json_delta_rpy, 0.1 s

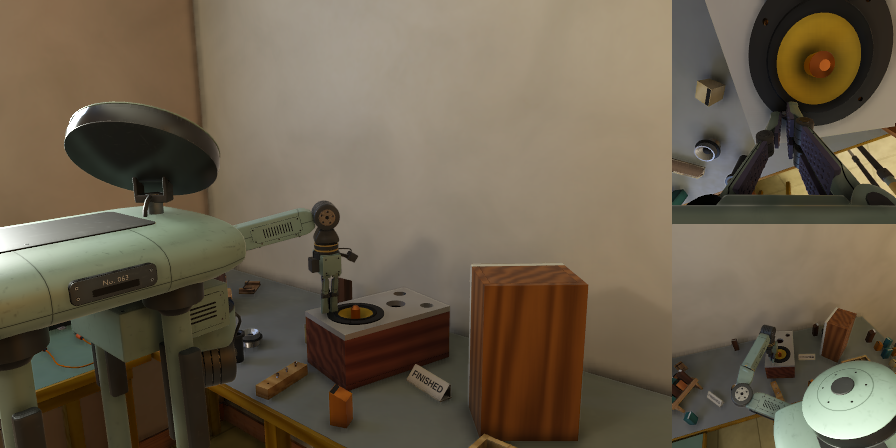R 686 110 172, 0 0 -100, -44 -90 0, 6. Base. Camera -332 -899 701, 71 67 -21, 69 -73 -3

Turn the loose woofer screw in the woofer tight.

{"arm": {"position": {"x": 1.3, "y": 0.9, "z": 0.0}, "rotation": {"roll": 0.0, "pitch": 0.0, "yaw": -12.3}, "grip": 0.00}}
